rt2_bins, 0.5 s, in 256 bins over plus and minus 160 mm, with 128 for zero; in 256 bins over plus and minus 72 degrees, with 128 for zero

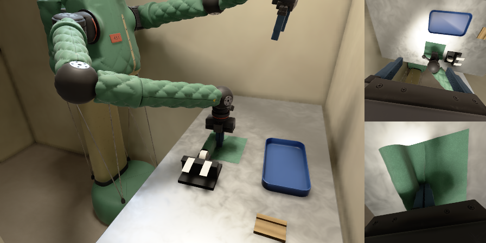R 785 -211 14, 1 0 -100, 100 7 1, 2. L 948 -144 453, -18 8 -98, -1 -100 -8, 110. Base. Camera 1059 -1034 579, -42 78 -47, 89 46 -4

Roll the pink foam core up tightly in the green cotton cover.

0 128 128 128 128 128 128 219 128 128 128 128 128 128 0 128 128 128
